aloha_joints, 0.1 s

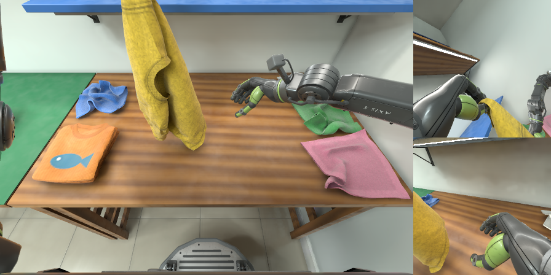R joints 93 55 -96 113 -111 37 -101, 512 -94 125, -2 62 -78, 100 5 1, 55, tips 15 12 124, 21 82 125, 4 82 125, -12 82 121, -28 84 109. L joints 82 36 -28 79 129 -68 -34, 488 113 471, 9 -83 -55, -6 54 -84, 0, tips 15 -39 125, 22 -52 126, 6 -48 125, -12 -47 122, -28 -87 110. Torso joints 306. Base. Head 0 52. Camera 98 0 488, 62 0 -78, 0 -100 0
[1.425, 0.632, -0.495, 1.385, 2.255, -1.179, -0.588, 0.00, 0.015, -0.039, 0.125, 0.022, -0.052, 0.126, 0.006, -0.048, 0.125, -0.012, -0.047, 0.122, -0.028, -0.087, 0.110, 1.617, 0.959, -1.678, 1.969, -1.936, 0.648, -1.758, 0.58, 0.015, 0.012, 0.124, 0.021, 0.082, 0.125, 0.004, 0.082, 0.125, -0.012, 0.082, 0.121, -0.028, 0.084, 0.109, 0.306, 0.000, 0.000, 0.000, -0.001, 0.899]

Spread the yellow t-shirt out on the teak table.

[1.489, 0.587, -0.494, 1.300, 2.309, -1.309, -0.599, 0.00, 0.021, -0.081, 0.100, 0.018, -0.025, 0.112, 0.006, -0.037, 0.119, -0.012, -0.047, 0.122, -0.028, -0.088, 0.109, 1.619, 0.939, -1.684, 1.911, -1.804, 0.607, -1.917, 0.58, 0.015, 0.012, 0.124, 0.021, 0.082, 0.126, 0.004, 0.083, 0.125, -0.012, 0.083, 0.121, -0.028, 0.083, 0.110, 0.306, 0.000, 0.000, 0.000, 0.001, 0.899]
